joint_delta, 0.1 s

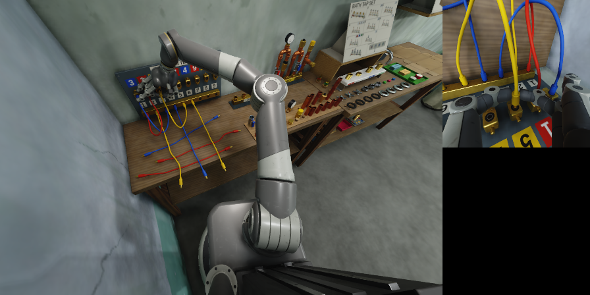R joints 14 68 89 70 -85 83 -71, 700 380 178, 13 45 -88, -26 88 41, 8, tips 0 -18 158, 30 102 174, 0 14 160, -30 95 177. Torso joints 635. Base. Camera 11 149 692, 56 -6 -83, -11 -99 0

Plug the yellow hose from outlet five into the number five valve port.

R487504492480499497494492t500504498i500505497m500490494r500500500 B500500500
